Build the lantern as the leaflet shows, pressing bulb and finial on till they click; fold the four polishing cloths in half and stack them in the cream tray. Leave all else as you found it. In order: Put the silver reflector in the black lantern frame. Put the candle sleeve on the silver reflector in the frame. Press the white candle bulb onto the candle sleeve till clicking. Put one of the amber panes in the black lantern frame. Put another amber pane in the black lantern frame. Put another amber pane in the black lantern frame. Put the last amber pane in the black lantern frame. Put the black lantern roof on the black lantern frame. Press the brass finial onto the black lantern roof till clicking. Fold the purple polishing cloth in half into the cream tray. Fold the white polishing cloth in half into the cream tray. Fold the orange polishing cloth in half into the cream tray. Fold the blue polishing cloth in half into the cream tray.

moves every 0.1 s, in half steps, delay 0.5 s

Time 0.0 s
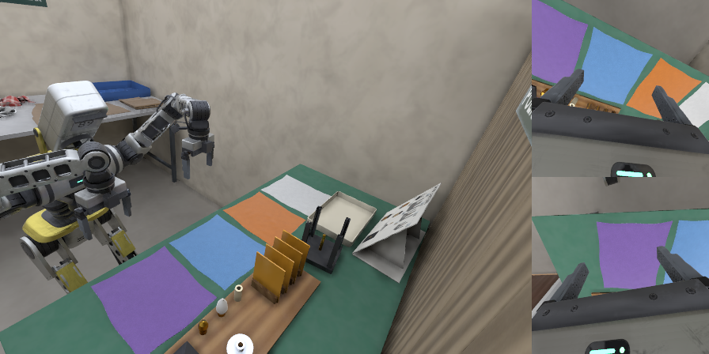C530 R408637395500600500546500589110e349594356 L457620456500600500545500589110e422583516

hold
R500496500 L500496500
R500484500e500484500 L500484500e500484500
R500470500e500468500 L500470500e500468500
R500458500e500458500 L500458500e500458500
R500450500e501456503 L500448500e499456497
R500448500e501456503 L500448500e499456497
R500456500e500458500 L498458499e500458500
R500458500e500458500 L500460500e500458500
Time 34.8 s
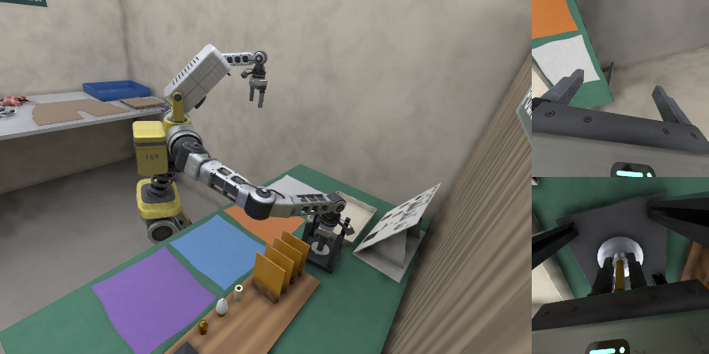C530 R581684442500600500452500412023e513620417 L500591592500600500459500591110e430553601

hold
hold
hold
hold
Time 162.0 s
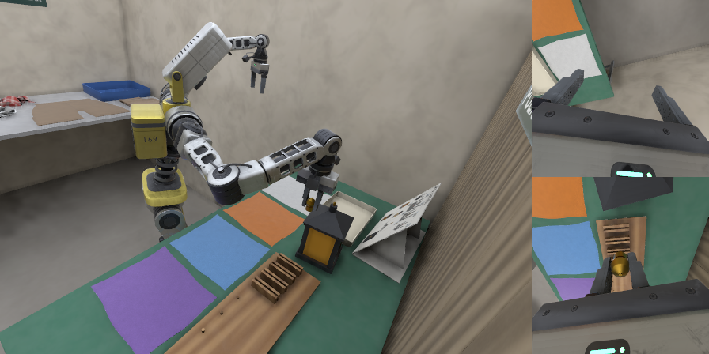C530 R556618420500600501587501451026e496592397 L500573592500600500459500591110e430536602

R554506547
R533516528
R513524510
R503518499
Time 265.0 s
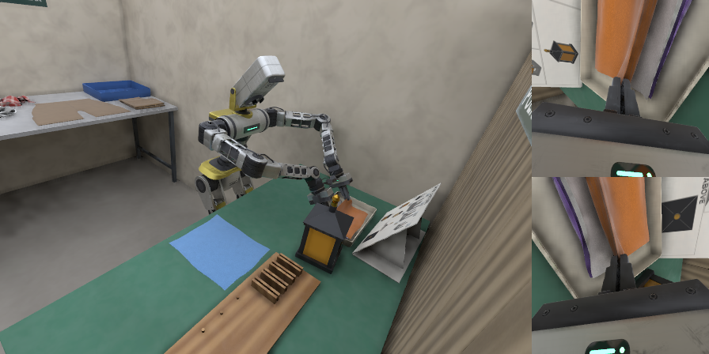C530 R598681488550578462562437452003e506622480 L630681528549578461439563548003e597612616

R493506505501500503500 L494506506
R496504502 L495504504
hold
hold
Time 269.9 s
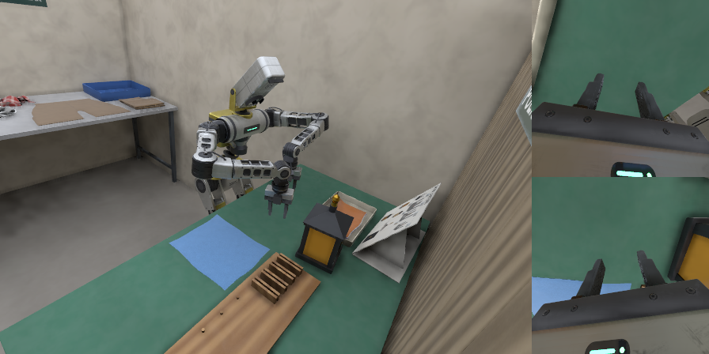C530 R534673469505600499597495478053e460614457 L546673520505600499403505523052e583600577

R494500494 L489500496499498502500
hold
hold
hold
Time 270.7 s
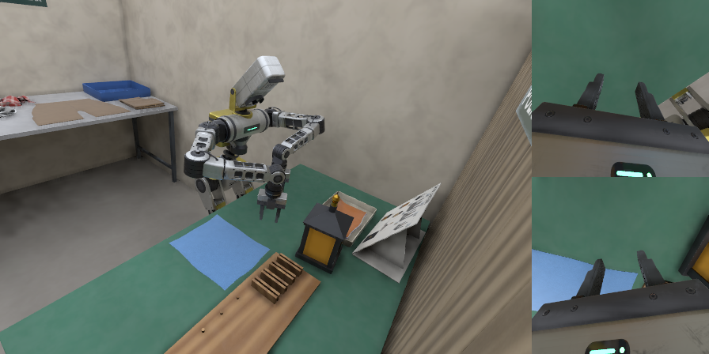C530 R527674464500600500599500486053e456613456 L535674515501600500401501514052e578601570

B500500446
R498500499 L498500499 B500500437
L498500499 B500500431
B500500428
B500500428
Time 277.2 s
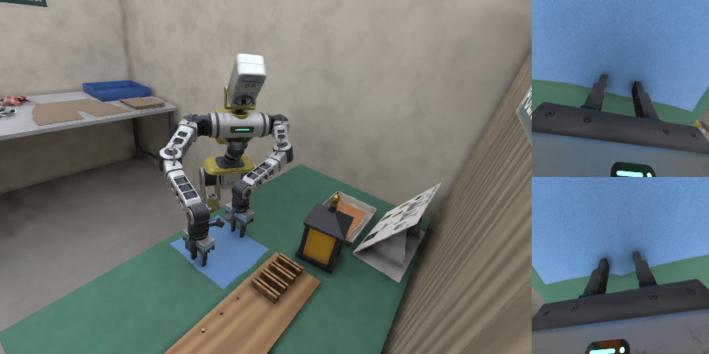C530 R466692417500600500580500440039e426624476 L497692459500600500420500560038e537620517

L503508499501500498497
R503510499500500500497
L501508498500500500497
R503508499501500498497
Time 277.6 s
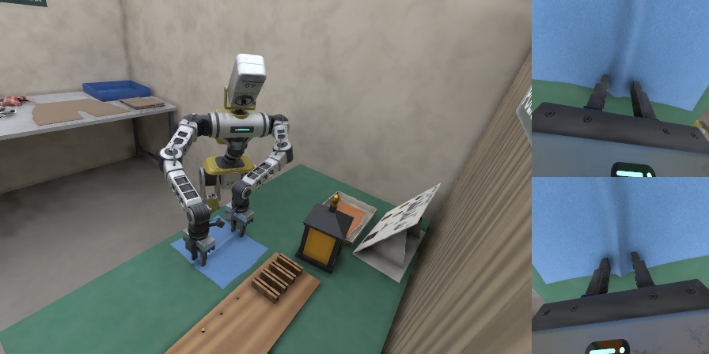C530 R466692417501600500580499440034e426624476 L497692459500600500420500560033e537620517

L503508499500500500497
R500510500501500498497
L503508499500500500497
R501510498502500501497
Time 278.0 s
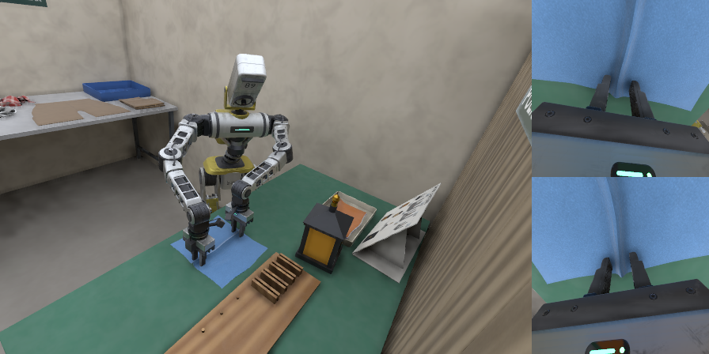C530 R466692417500600499580500440029e426624476 L497692459500600500420500560028e537620517

L501508498501500498497
R503510499500500500497
L501510498500500500497
R500508500501500498497
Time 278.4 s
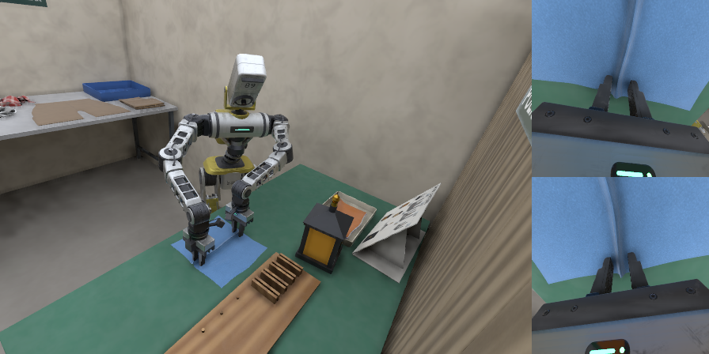C530 R466692417501600500580499440025e426624476 L497692459500600500420500560024e537620517

L503508499500500500497
R500510500500500500497
L503508499500500500497
R500510500500498500497
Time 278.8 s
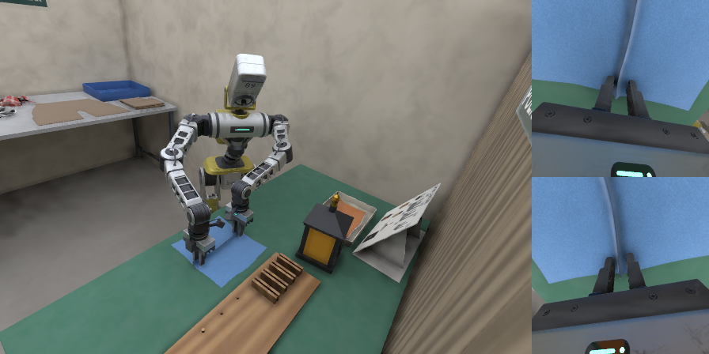C530 R466692417500600500580500440020e427624476 L497692459500600500420500560019e536621517

L501508498500500500497
R500508500503500499497
L501508498501500498497
R501510498500500500497
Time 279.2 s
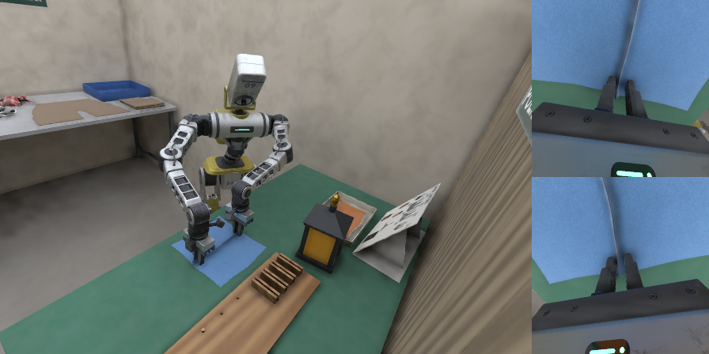C530 R466692417500600499580499440015e426624476 L497692459500600500420500560015e537620517

L502508501500500500497
R501510498500500500497
L500508500
L500510500
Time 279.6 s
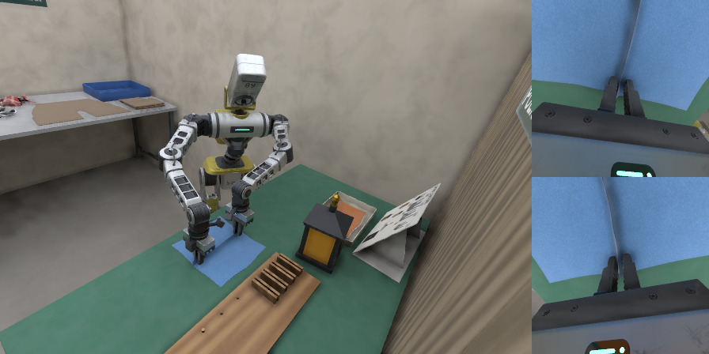C530 R466692417500600500580500440011e427624476 L497692459500600500420500560010e536620517

R501508498
hold
R503508499501500498508 L500508500
hold
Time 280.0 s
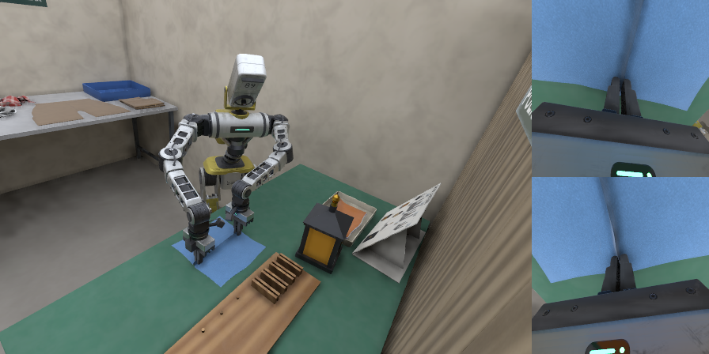C530 R466692417500600500580500440003e426624476 L497692459500600499420501560005e537620517

hold
hold
hold
R501510498500500500490
hold
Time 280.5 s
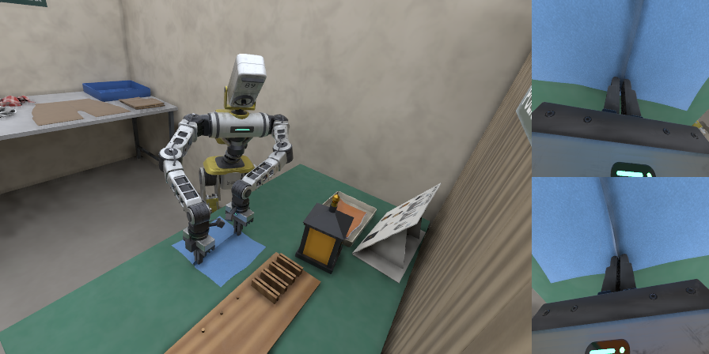C530 R466692417500600500580500440003e426624476 L497692459500600500420501560005e537620517

hold
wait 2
R503500499 L500498500
R501488498 L500486500
R500470500 L500468500500500500495
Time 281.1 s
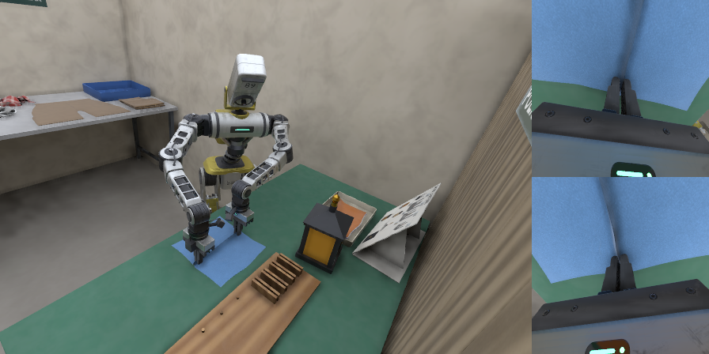C530 R466692417500600500580500440003e426624476 L497692459500600499420501560005e537620517

R500452500 L500454500
R500442500 L500444500
R500438500 L499438502
R500436500 L502434501
R500434500 L500434500
R500434500 L500434500
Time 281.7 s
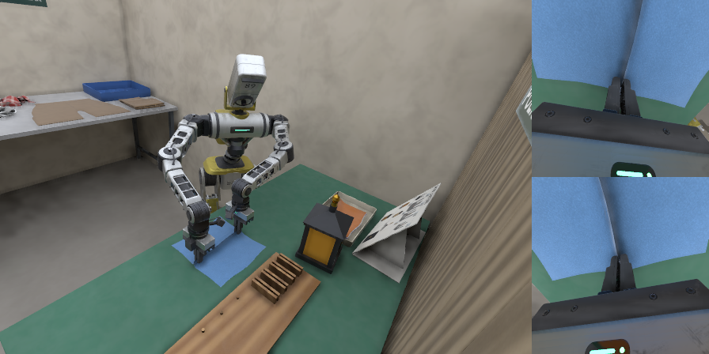C530 R466687417500600500580500440002e425621476 L497687459500600500420501560002e538617516

R500436500 L499436502
R500438504 L502438504500502500500
R500442509 L503442506
R500448516500504500500 L506448513500504500500
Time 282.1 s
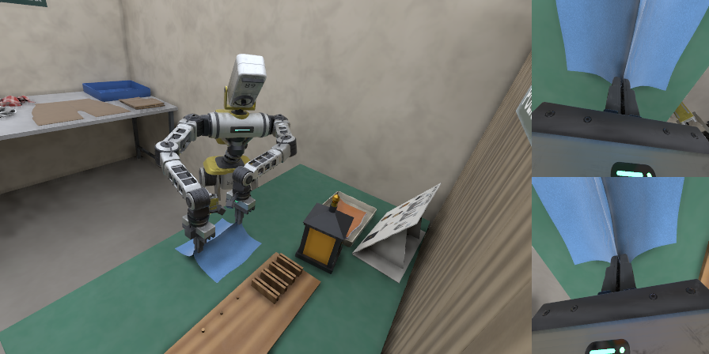C530 R466673417500600500580500440002e423614476 L497673459500600499420501560002e540609517

R501456526500506500500 L510458519501506498500
R503466536500510500500 L516468528501508498500
R504474546502512501500 L520474534500512500500
R503482555502512501500 L523480541502514501500
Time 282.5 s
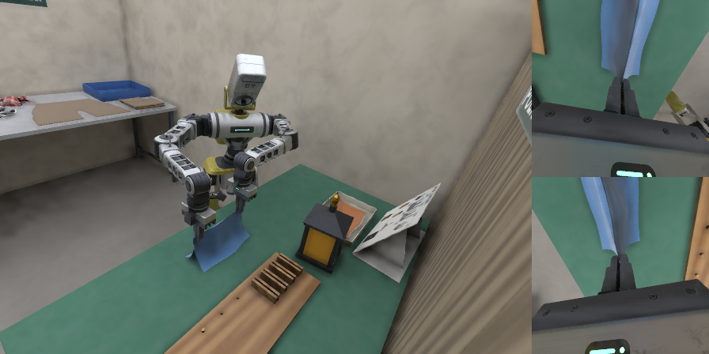C530 R466659418500600500580500440002e423608476 L497659459500600499420501560002e541602518

R505486560500514500500 L524486543502514501500
R503488564500516500500 L523490545500514500500
R505488565503516499500 L524488546501514498500
R505488565503516499500 L524488546501516498500
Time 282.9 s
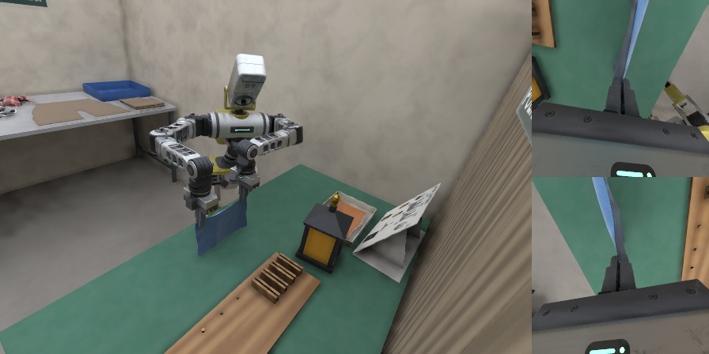C530 R466650424501600500576499435002e417605477 L500651464501600499424501565002e548596520

R506490563500514500500 L524488543502516501500
R505490556500512500500 L522490538502514501500
R505490549502512501500 L518492533501510498500
R503494539502510501500e490490506 L513494526501508498500
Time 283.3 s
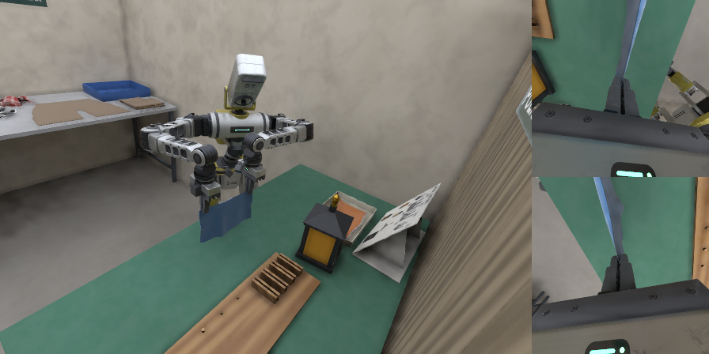C530 R467647438500600499569499428002e408604479 L505647474500600499431501572002e559593524

R502496529500508500500 L510494519500508500500
R502496517 L506496513
R501498510500502500500 L505498507
R502500505 L503500502503502499500
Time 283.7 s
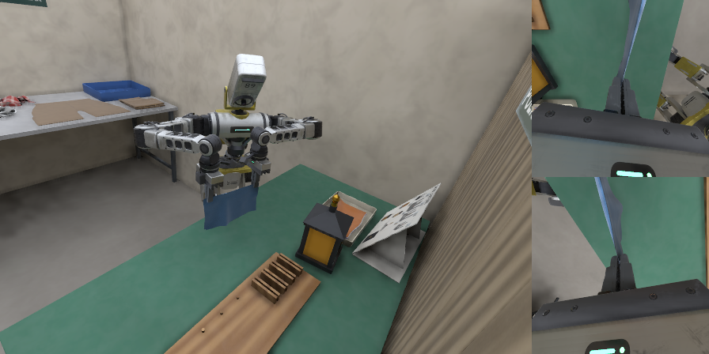C530 R469645451501600500562499421002e404603481 L510645483500600499439501579002e567592528

hold
L500500500500500500500
hold
L500500500
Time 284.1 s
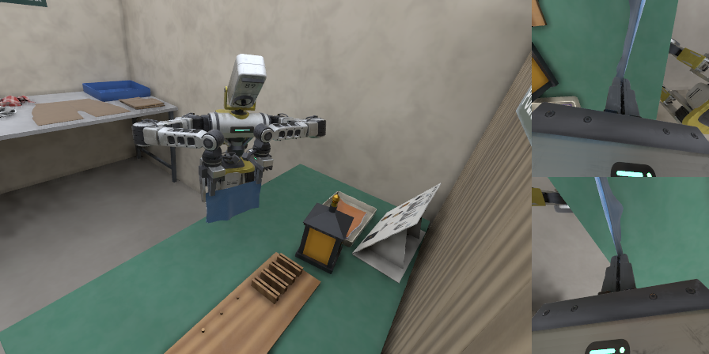C530 R469644456500600500558499418002e403602482 L512644487500600499443501582002e570591530

hold
hold
B500500502
B500500510
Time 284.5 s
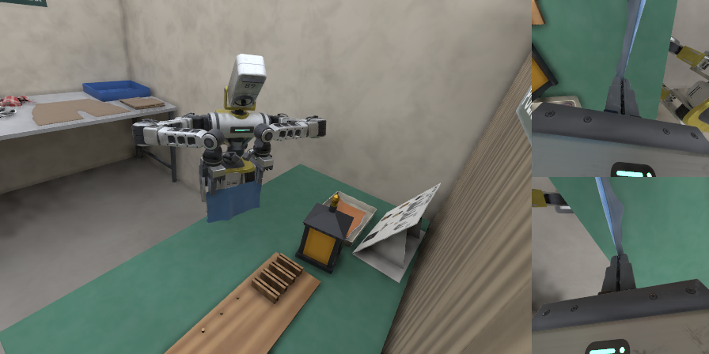C530 R469644457500600500558500418002e403602482 L512644487500600500443500582002e570591530

B500500524
L502500501 B500500539
L503500502 B500500552
R503500499 B500500561
